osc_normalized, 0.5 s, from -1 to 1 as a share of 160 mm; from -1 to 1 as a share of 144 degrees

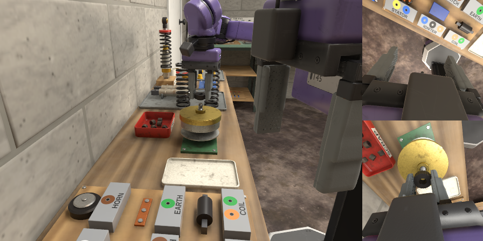R 419 -143 147, 1 0 -100, -89 46 0, 32. L 451 329 241, 0 0 -100, 0 -100 0, 94. Base. Camera 592 517 352, -16 -91 -38, -98 18 -1

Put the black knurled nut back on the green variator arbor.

[-0.004, 0.002, -0.019, 0.000, 0.000, 0.001, 1.00, 0.000, 0.000, 0.000, 0.000, 0.000, 0.000, -1.00, 0.000, 0.000, 0.000]
